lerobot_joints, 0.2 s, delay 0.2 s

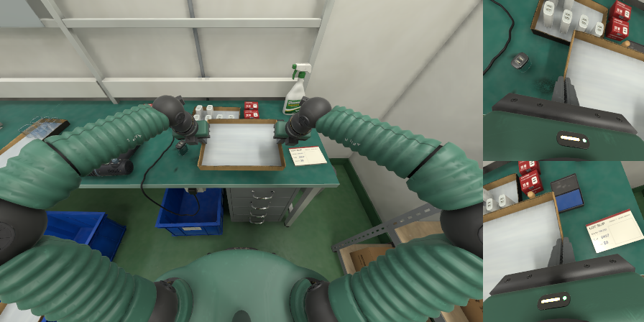R joints 64 32 91 101 133 -53 41, 568 -156 876, 51 8 -86, 0 -100 -9, 3. L joints 62 27 86 100 140 -51 35, 569 153 875, 49 -8 -87, 0 -100 9, 3. Torso joints 354. Base. Head 0 52. Camera 108 0 1335, 61 0 -79, 0 -100 0
{"right_j1.pos": 64.2, "right_j2.pos": 31.6, "right_j3.pos": 91.3, "right_j4.pos": 101.2, "right_j5.pos": 132.6, "right_j6.pos": -53.5, "right_j7.pos": 40.7, "right_grip.pos": 2, "left_j1.pos": 62.4, "left_j2.pos": 27.2, "left_j3.pos": 85.9, "left_j4.pos": 99.9, "left_j5.pos": 140.2, "left_j6.pos": -51.2, "left_j7.pos": 35.1, "left_grip.pos": 2, "t1.pos": 354.5, "forward.pos": 0.0, "left.pos": 0.0, "turn_left.pos": 0.0, "pan.pos": 0.0, "tilt.pos": 52.1}

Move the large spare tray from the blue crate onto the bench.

{"right_j1.pos": 61.0, "right_j2.pos": 33.1, "right_j3.pos": 84.3, "right_j4.pos": 107.4, "right_j5.pos": 127.1, "right_j6.pos": -45.7, "right_j7.pos": 45.3, "right_grip.pos": 0, "left_j1.pos": 58.2, "left_j2.pos": 28.2, "left_j3.pos": 78.9, "left_j4.pos": 107.0, "left_j5.pos": 134.7, "left_j6.pos": -42.4, "left_j7.pos": 40.9, "left_grip.pos": 0, "t1.pos": 354.5, "forward.pos": -0.1, "left.pos": 0.1, "turn_left.pos": 0.0, "pan.pos": 0.0, "tilt.pos": 52.1}
